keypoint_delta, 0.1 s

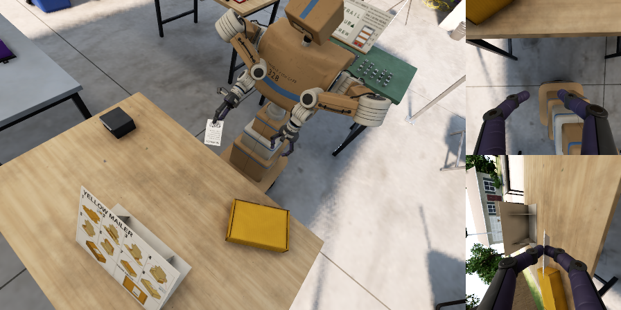R 28 729 631, -54 50 -68, 31 87 39, 0, tips 0 -5 146, 0 6 146. L 343 817 562, -13 98 -16, -78 0 62, 45, tips 0 31 146, 0 -31 147. Base. Camera 952, 12 84 53, 99 -15 0

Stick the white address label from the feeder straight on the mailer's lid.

R499500501t500513493i500485493 L499500501503499497496500502t500500500i500500499 B509567471
